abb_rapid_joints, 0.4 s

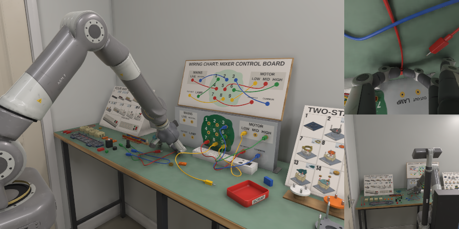R joints 0 33 10 106 -26 9 -58, 741 101 11, 55 10 -83, 5 99 16, 5, tips 0 -15 158, 30 109 169, 0 13 160, -30 114 165. Torso joints 669. Base. Camera 47 -651 416, 65 73 -22, 75 -66 -1
MoveAbsJ [0.2,33.3,10.0,105.6,-25.7,9.4,-58.0], vmax, fine, tool0;
g_MoveTo 4.5;
Set_thumb [0.0,-15.0,158.3];
Set_index [30.3,109.2,169.4];
Set_middle [0.0,12.8,160.0];
Set_ring [-30.3,114.3,165.1];
Set_torso [669.2];
Set_base [0.0,0.0,0.0];

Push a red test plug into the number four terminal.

MoveAbsJ [0.6,32.8,10.5,105.6,-25.7,10.0,-58.3], vmax, fine, tool0;
g_MoveTo 0.0;
Set_thumb [0.0,-1.6,149.2];
Set_index [30.3,109.1,170.0];
Set_middle [0.0,-8.5,146.2];
Set_ring [-30.3,101.4,173.4];
Set_base [0.2,0.0,0.0];
